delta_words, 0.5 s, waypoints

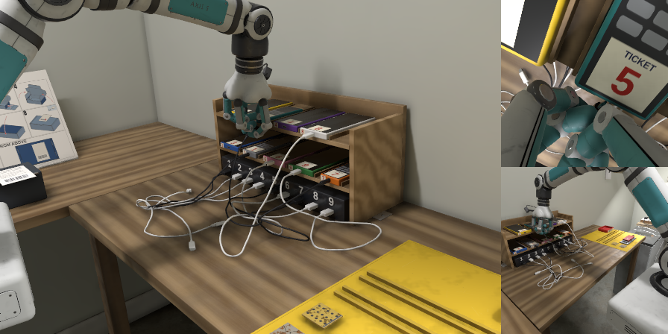R -33 311 1072, -12 98 14, 17 16 -97, 8, tips 0 -4 133, -21 7 89, 10 15 131, 14 1 115, 9 -9 116. Base. Camera 459, -2 34 94, 100 7 0

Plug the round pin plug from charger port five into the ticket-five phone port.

R up 1 near 1 tipaway 6 tipright 7 close 8t500504496i501500505m498497498r499493494l503506494 B500500500
